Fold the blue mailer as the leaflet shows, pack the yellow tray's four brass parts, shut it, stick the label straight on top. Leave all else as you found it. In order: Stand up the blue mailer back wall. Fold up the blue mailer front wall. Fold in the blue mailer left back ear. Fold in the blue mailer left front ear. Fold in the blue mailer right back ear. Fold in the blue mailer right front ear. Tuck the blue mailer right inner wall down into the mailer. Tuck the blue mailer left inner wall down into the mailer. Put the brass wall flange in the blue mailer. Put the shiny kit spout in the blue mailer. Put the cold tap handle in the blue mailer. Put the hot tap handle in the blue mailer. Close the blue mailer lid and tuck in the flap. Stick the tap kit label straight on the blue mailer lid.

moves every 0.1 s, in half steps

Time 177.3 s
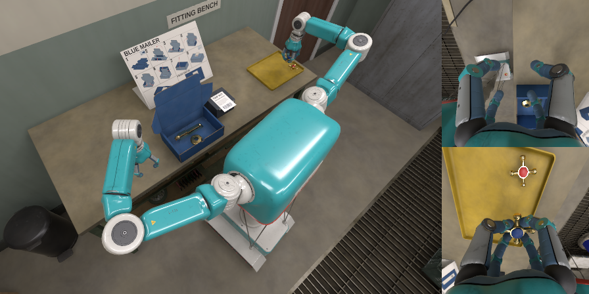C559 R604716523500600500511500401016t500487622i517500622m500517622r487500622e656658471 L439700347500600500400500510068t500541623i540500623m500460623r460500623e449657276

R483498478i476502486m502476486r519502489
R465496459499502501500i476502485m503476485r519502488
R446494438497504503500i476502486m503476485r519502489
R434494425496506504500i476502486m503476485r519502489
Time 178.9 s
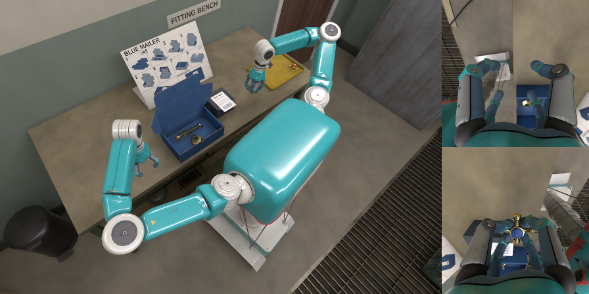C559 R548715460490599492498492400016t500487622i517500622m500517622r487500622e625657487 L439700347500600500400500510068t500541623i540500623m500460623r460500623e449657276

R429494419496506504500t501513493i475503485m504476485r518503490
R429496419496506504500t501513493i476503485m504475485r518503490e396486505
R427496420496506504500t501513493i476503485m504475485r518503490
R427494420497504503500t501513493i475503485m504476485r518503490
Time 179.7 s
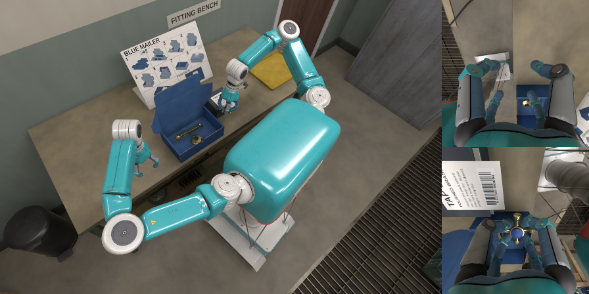C559 R515714426486598488492487401016t500487622i517500622m500517622r487500622e579654483 L439700347500600500400500510068t500541623i540500623m500460623r460500623e449657276

R414498432t501513493i476503485m504476485r518503490e403498450
R414500435t501513493i475503485m504475485r517503490e409504445
R414498435t501512493i475503484m504475484r517503490e414506438
R414498435t501512493i475503485m504475485r517503490e420508432
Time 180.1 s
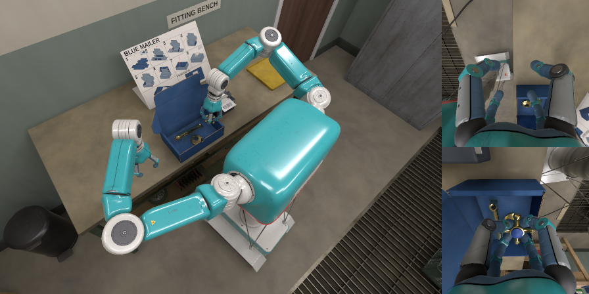C559 R496715411486598488492487401016t500487622i517500622m500517622r487500622e558654470 L439700347500600500400500510068t500541623i540500623m500460623r460500623e449657276

R413498434t501512493i476503485m504476485r517503490e426508427
R414500435t501512493i476503485m504476485r517503490e431516425
R412500436500500503500t501512493i475503484m504475484r517503490e435516416
R418506439t501512493i475503484m504475484r517504490e443522417
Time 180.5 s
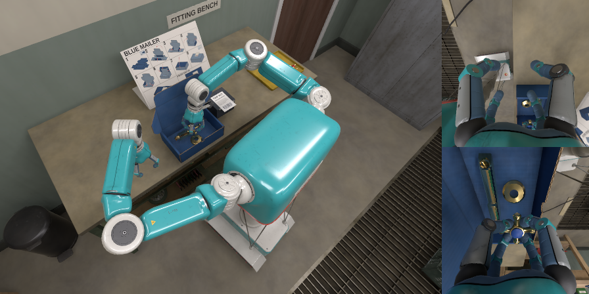C559 R479716399486598488492487401016t500487622i517500622m500517622r487500622e542657453 L439700347500600500400500510068t500541623i540500623m500460623r460500623e449657276

R440530455t501512494i475503485m504476485r517504491e458528436
R463556474t501512493i476503485m505476485r517504490e471540462
R483570491t501512494i476503485m505476485r517504491e485540487
R497574497t501512493i475503484m505475484r517504490
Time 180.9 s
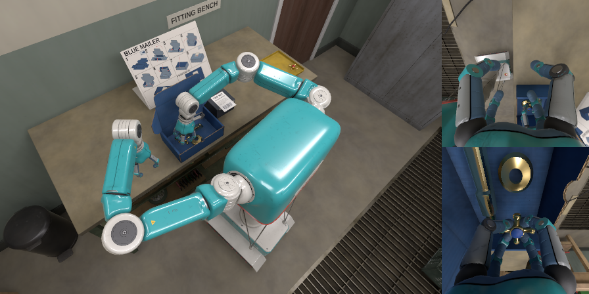C559 R470726392486598488492487401016t500487622i517500622m500517622r487500622e535665443 L439700347500600500400500510068t500541623i540500623m500460623r460500623e449657276

R501566499t501512493i475503484m505475484r517504490
R501554501t501512494i476503485m505475485r517504491
R501538501t501512493i476503485m505476485r516504491
R501526499t501509495i481502489m502481489r513503493
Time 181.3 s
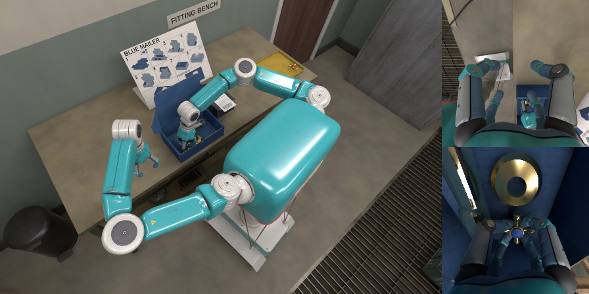C559 R470740392485598488492487401017t500487622i517500622m500517622r487500622e534672443 L439700347500600500400500510068t500541623i540500623m500460623r460500623e449657276

R501512499t500503498i493501497m501493497r505501498
R501502499t500499500i501500500m500501500r499500500
Rt500498500i502500500m500502500r498500500
Rt500497500i503500500m500502499r497500499
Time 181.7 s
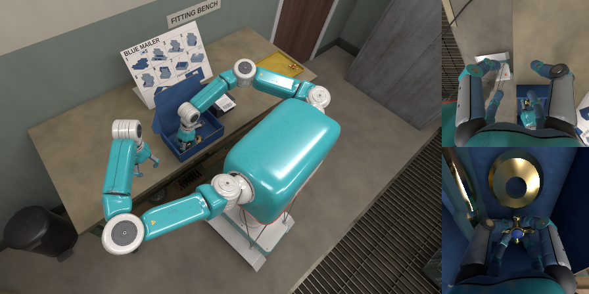C559 R470741392485598488492487401021t500485622i518500622m500520623r484500623e534673443 L439700347500600500400500510068t500541623i540500623m500460623r460500623e449657276

Rt500495500i505500500m500503499r497500499
Rt500489501i510500501m500508500r490500500
Rt500487502i512500502r491500501
Rt500487502i512500502m500503501r494500501
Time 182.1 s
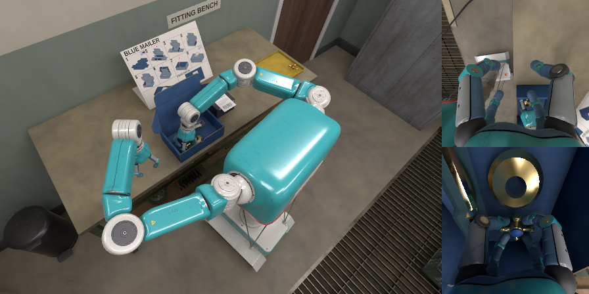C559 R470741392485598488492487401035t500477622i524500622m500526623r476500623e534673443 L439700347500600500400500510068t500541623i540500623m500460623r460500623e449657276

Rt500489502i511500502
Rt500491502
Rt500498501i501500501m500498499r502500499
Rt500504499i493500498m500493497r507500497
Rt500509498i487500496m500487495r513500495
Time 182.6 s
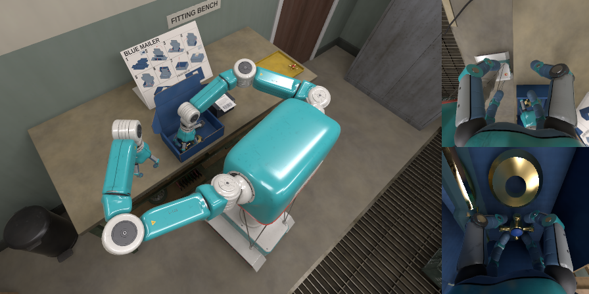C559 R470740392485598488492487401036t500474622i526500622m500524622r477500622e534673443 L439700347500600500400500510068t500541623i540500623m500460623r460500623e449657276

Rt500511496i484500494m500485494r515500494
R501496499t500506498i491500497m500491497r508500497
R501472499t500493503i509500504m500511504r488500504
R501442499t500491504i511500505m500515505r485500505e507464502
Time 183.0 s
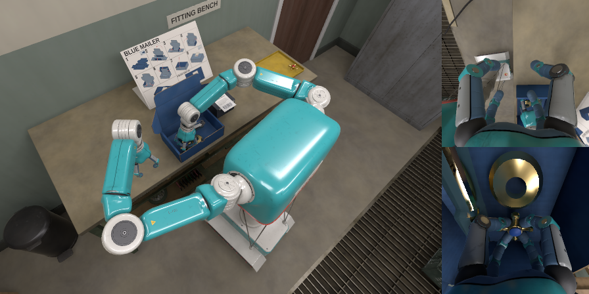C559 R470739392485598488492487401023t500480621i519500620m500516620r484500620e534672443 L439700347500600500400500510068t500541623i540500623m500460623r460500623e449657276

R501414499t500492503i510500504m500513504e508450500
R504402502t500497501i504500501m500505501r495500501e508450500
R521406514e522448521
R543424529i499500499r501500499
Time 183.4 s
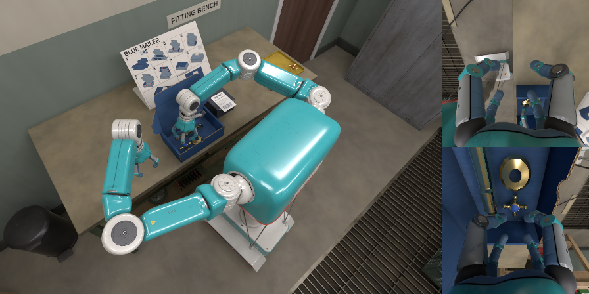C559 R472720394485598488492487401041t500473624i528500624m500527623r472500623e537661445 L439700347500600500400500510068t500541623i540500623m500460623r460500623e449657276

R566454546m500499500r501500500
R582480558
R589494562e567486585
R590496564e573482577
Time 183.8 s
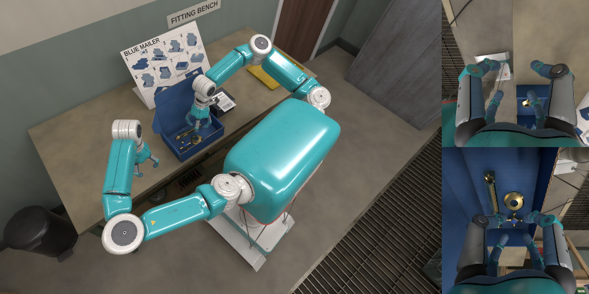C559 R485714404485598488492487401041t500473624i527500623m500527623r473500623e549656461 L439700347500600500400500510068t500541623i540500623m500460623r460500623e449657276

R589496562
R589496562
R589498562
R589496562e591498555
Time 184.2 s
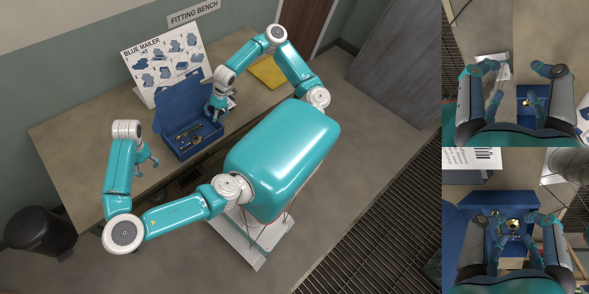C559 R506714419485598488492487401041t500473624i527500623m500527623r473500623e567654476 L439700347500600500400500510068t500541623i540500623m500460623r460500623e449657276

R588496564e598496549
R585496566e604500543
R582500569502498496500e603506536
R579500572503496497500e605508526
